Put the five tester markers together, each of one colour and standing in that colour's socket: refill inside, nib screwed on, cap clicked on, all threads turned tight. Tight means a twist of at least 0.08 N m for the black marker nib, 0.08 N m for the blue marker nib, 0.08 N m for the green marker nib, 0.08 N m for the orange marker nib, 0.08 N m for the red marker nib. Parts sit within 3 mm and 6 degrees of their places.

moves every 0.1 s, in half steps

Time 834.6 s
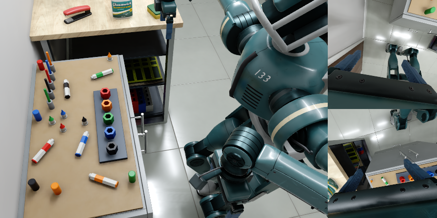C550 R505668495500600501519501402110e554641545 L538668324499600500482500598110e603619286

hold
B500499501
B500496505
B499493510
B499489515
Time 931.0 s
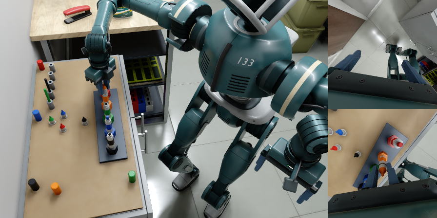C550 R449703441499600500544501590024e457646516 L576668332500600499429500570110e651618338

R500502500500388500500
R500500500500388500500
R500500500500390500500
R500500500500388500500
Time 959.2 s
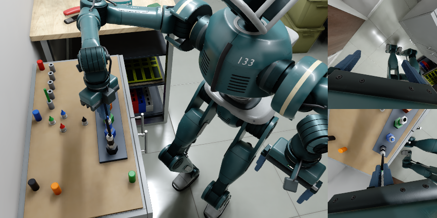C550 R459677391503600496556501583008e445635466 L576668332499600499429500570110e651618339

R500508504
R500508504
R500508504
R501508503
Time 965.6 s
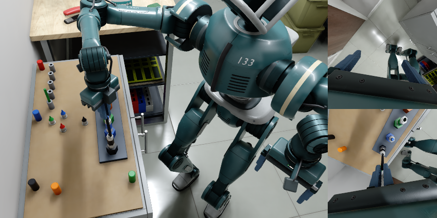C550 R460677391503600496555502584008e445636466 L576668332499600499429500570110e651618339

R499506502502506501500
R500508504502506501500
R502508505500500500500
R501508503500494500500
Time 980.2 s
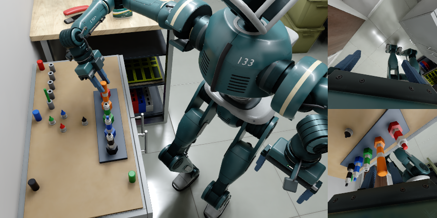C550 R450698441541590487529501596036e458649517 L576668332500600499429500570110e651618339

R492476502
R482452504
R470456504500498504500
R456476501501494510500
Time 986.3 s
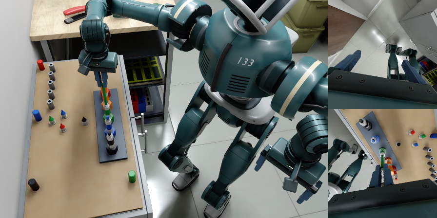C550 R453679424500600500400500508008e447644497 L576668332500600499429500570110e651618339

R500572500
R499590502
R501588503e505516512
R502568501
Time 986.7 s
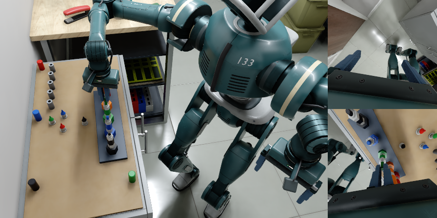C550 R453698425500600501400500508008e448649499 L576668332500600499429500570110e651618339

R500542500
R500520500
hold
hold
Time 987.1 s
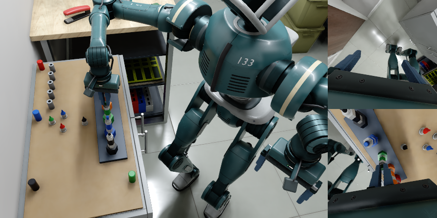C550 R453702424500600500400500508008e448650500 L576668332500600499429500570110e651618339

R500500500500500500527
R500500500
hold
hold
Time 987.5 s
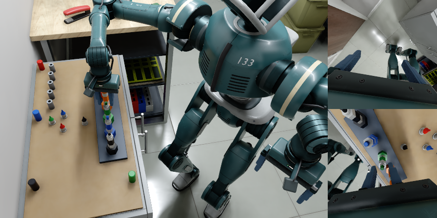C550 R453702424500600500400500508035e448650500 L576668332500600499429500570110e651618339

hold
hold
R500494500
R500472500500496500500
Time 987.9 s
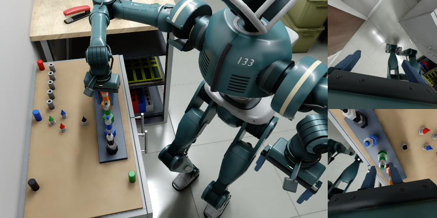C550 R453701425500600500400500507035e448650500 L576668332500600499429500570110e651618339

R496452498500490500500
R481462494500478500500
R460486490500464500500
R432518484500450500500
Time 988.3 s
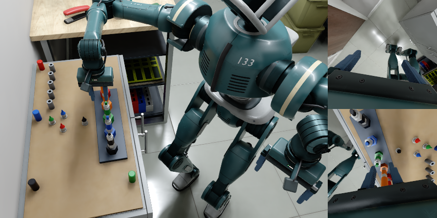C550 R446695423500600500401500486035e448649498 L576668332500600499429500570110e651618339

R408544480500438500500
R399556477500432500500
R399556477499432502500
R397556476499432502500
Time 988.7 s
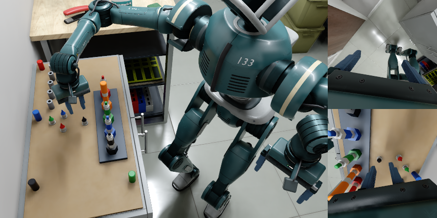C550 R425706418501600500420501440035e446652491 L576668332500600499429500570110e651618339

R400556478499434502500
R427552483499452502500
R456544490501470503500
R480526496501486503500
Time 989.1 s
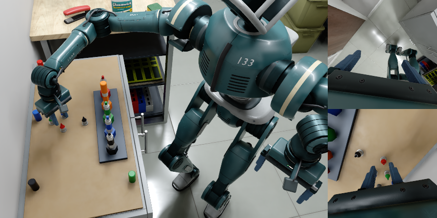C550 R411717414500600500443501418035e445656482 L576668332500600499429500570110e651618339

R494510499499496502500
hold
hold
R498526499
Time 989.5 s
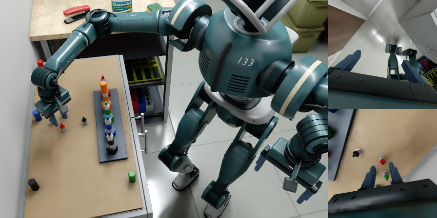C550 R411718414500600500444500417035e445657482 L576668332500600499429500570110e651618339

R498552499
R498560499e502514492
R499550502
R500530500
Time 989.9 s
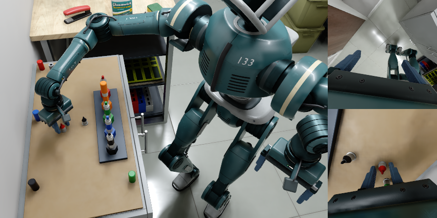C550 R410729414500600500444500417035e445660480 L576668332500600499429500570110e651618339

hold
hold
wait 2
R500500500500500500465
hold
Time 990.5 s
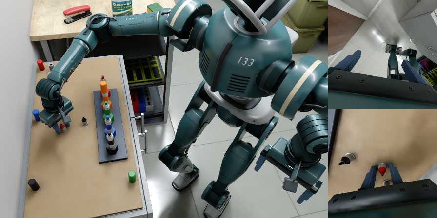C550 R410730414500600500444500417032e445660480 L576668332500600499429500570110e651618339

hold
hold
hold
hold
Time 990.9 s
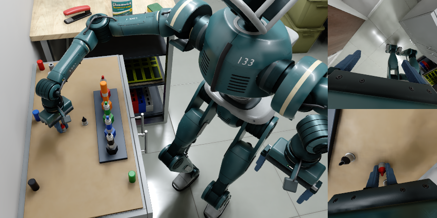C550 R410730414500600500444500417018e445660480 L576668332500600499429500570110e651618339

R502496501500498500500
R504478505500492500500
R510458515500484500500
R534444539500464500500
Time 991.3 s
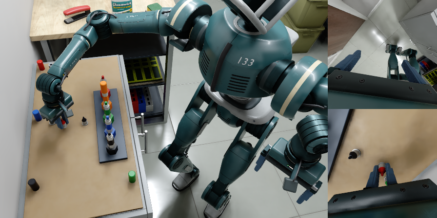C550 R412724417499600500452500412018e445658483 L576668332500600499429500570110e651618339

R553438565501446498500
R565434578501436498500
R569432583501432498500
R571432584501430498500
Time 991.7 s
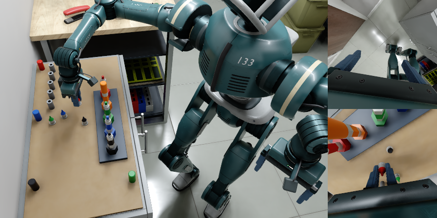C550 R426709434499600500499500400018e450652503 L576668332500600499429500570110e651618339

R569434583501430498500
R569432583501430498500
R567434582501432498500
R556446569501440498500
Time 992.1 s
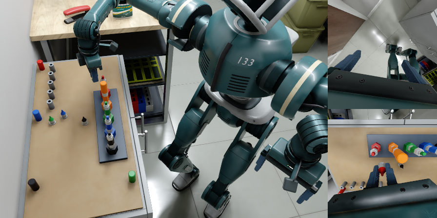C550 R441695452499600499548500412018e461646523 L576668332500600499429500570110e651618339

R544464553501452498500
R525500529501470498500
R509528512501484498500
R501526503
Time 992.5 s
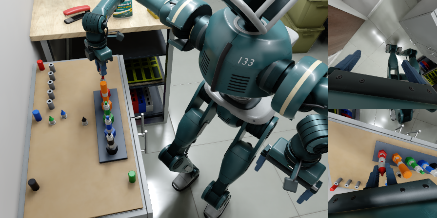C550 R445696458500600500565500424018e468645530 L576668332500600499429500570110e651618339

R500510500
hold
R500500500
hold
R498504499
R496510498502500501500
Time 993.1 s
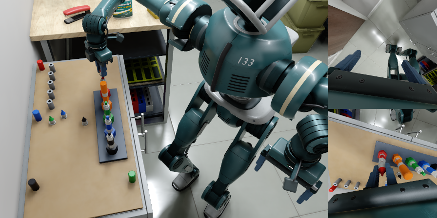C550 R445696457500600500565500424018e468645530 L576668332500600499429500570110e651618339

R497520501
R499528502
R500524500
R500516500
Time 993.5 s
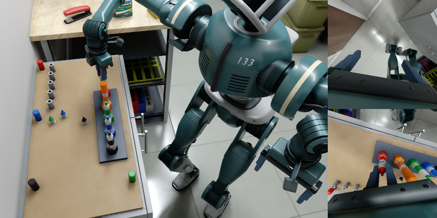C550 R445701458500600501565501424018e468645529 L576668332500600499429500570110e651618339

R500508500
hold
R500502500500500500500
hold
R500502500500508500500
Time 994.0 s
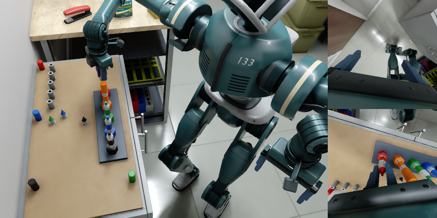C550 R445702457499600500565501424018e468645529 L576668332500600499429500570110e651618339

R499502502500548500500
R501502503500592500500
R501502503500614500500
R501502503500618500500
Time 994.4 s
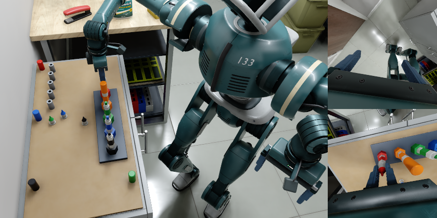C550 R445702458499600500513500401018e468644529 L576668332500600499429500570110e651618339

R501502503501618498500e499506502
R501502503501618498500
R502502501501618498500
R504502502501616498500
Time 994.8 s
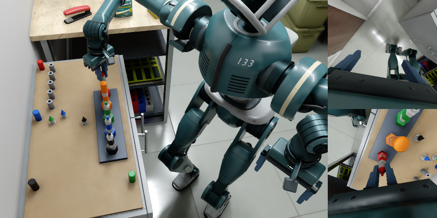C550 R445702458500600500431500428018e468645530 L576668332500600499429500570110e651618339

R504502502501616498500
R504502502501616498500
R503502499501616498500
R503502499501616498500
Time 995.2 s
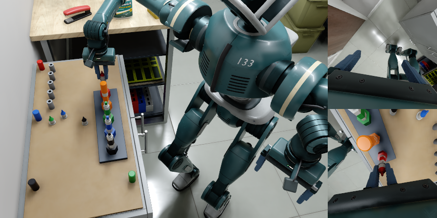C550 R445702458500600500400500508018e468645530 L576668332500600499429500570110e651618339

R503502499501616498500
R503502499499616497500e502506501 Le501500498
R503502499498616499500
R502502496500618500500
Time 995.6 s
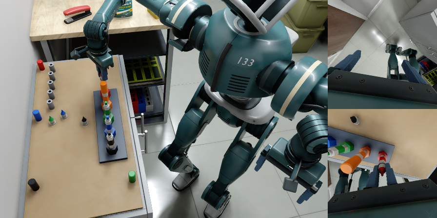C550 R445702458500600500443500582018e469645530 L576668332500600499429500570110e651618338

R502500496501616498500
R501500498499616497500
R501500498498618499500
R499500497498616499500
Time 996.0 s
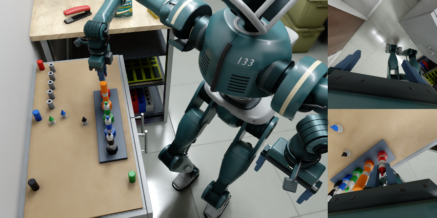C550 R446702458500600499528501596018e468645530 L576668332500600499429500570110e651618338

R499500497500616500500
R499500497500618500500
R498500499500616500500
R498500499498608499500
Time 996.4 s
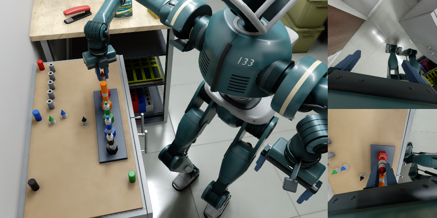C550 R445702457499600500592501540018e468645529 L576668332500600499429500570110e651618338

R498500499498568499500
R498500499500524500500
hold
R500500500
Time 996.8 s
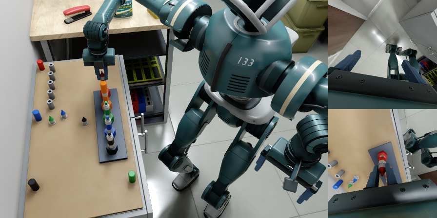C550 R445702457500600500599500510018e468644529 L576668332500600499429500570110e651618338

R500500500499492502510
R500500500499452502506
R500500500500410500500
R501500503500390500500
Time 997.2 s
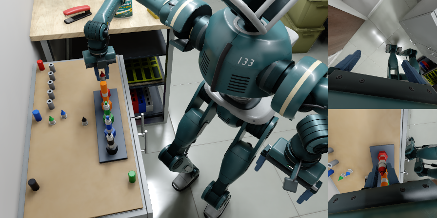C550 R445702457499600499590501544024e468644529 L576668332500600499429500570110e651618338

R501500503500388500500
R500500500502388501500
R500500500502388501500
R500500500500388500500
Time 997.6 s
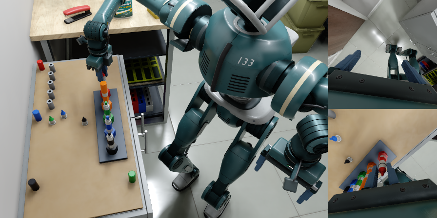C550 R445702457499600500525500597024e468644529 L576668332500600499429500570110e651618338

R500500500500388500500
R499500502499386502500
R500500500499388502500
R500498500500386500500
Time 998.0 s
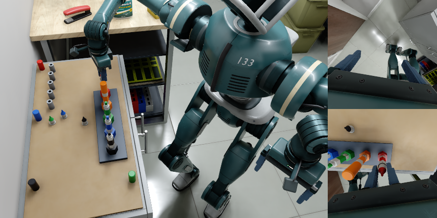C550 R445702458499600499443500582024e469643530 L576668332500600499429500570110e651618338

R500500500502386501500e496508500
R500500500502388501500
R500500500500388500500
R500500500500388500500
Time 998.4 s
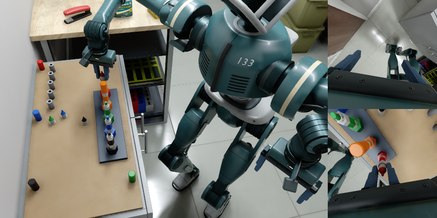C550 R445702458499600500401499511024e468644530 L576668332500600499429500570110e651618339

R500500500500388500500
R500500500500388500500
R500500500500388500500
R500500500500386500500
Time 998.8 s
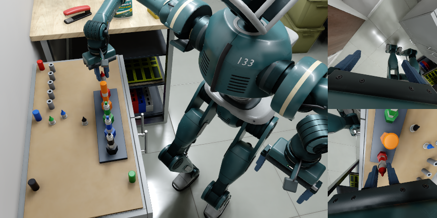C550 R445702458500600499427499432024e468644530 L576668332500600499429500570110e651618339

R500500500500388500500
R500500500501386503500
R500500500501386503500
R500500500500388500500
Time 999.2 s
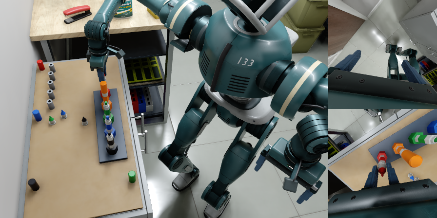C550 R445702457499600499504500400024e468643530 L576668332500600499429500570110e651618339

R500500500501388498500e497506501
R500500500502386501500
R500500500501394503500
R500500500500434500500
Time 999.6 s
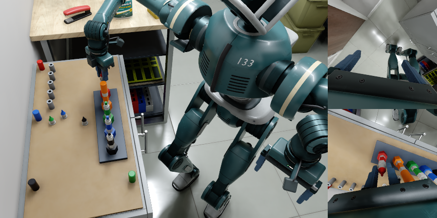C550 R445702458499600500577501436024e468644530 L576668332500600499429500570110e651618339

R500500500500478500500
hold
R500500500500500500500
hold
R500500500500504500490
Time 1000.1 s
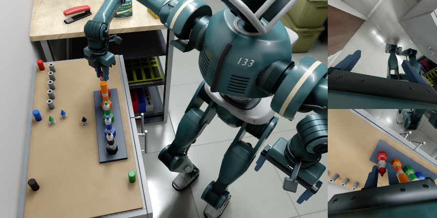C550 R445702458499600499583500444024e468644530 L576668332500600499429500570110e651618339

R500502500500518500500
R500502500500536500500
R500502500500570500500
R500502500498602499500
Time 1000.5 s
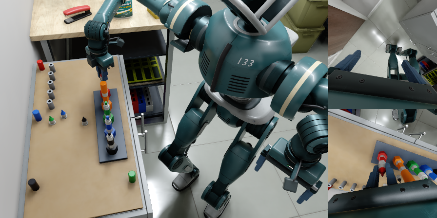C550 R445702457499600500562500422018e468644530 L576668332500600499429500570110e651618339

R500502500498616499494
R500502500499618497500
R500502500499618497500
R500502500500612500500
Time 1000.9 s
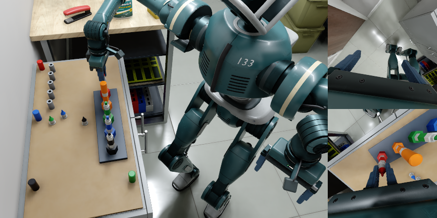C550 R445702458499600499479499402018e468643530 L576668332500600499429500570110e651618339

R500502500500586500500
R500502500498556499500e499506502
R500502500498542499500
R500502500500540500500
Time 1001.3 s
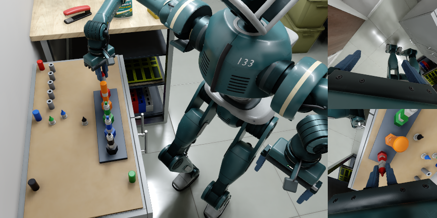C550 R445702458499600500434499425018e468644530 L576668332500600499429500570110e651618339

R501502498500540500500
R500502500498544499500
R500502500498570499500
R500500500498602499500
